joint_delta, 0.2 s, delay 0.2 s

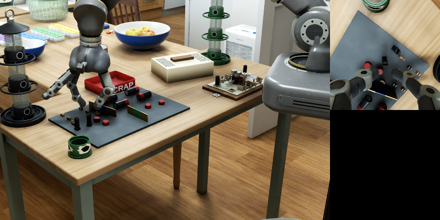R joints 1 44 27 91 -41 55 12, 656 189 847, 8 1 -100, 98 18 8, 23, tips 0 -24 176, 30 123 159, 0 22 178, -30 124 157. Torso joints 701. Base. Camera -20 1280 1403, 34 -84 -42, -93 -37 1

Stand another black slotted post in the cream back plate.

R493511496495499486510499t500500500i500504497m500500500r500500501 B500500500
